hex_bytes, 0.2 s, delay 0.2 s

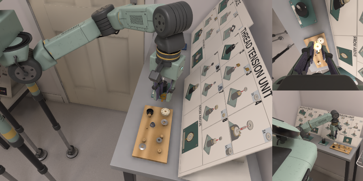R 80 425 411, 0 100 -1, 84 -1 -54, 24. Camera 529, -1 70 71, 100 2 0

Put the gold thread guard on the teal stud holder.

8DE7267FE7FF7F7B6FDA8
